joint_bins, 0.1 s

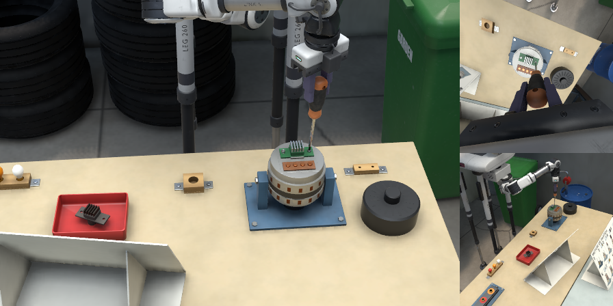R joints 44 116 -70 101 120 -103 34, 664 109 318, 0 0 -100, -53 85 0, 31. Torso joints 656. Base. Camera 1876 -158 1261, -74 5 -67, 8 100 0

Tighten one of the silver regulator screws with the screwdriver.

129 130 127 128 129 129 167 51 128 128 128 128
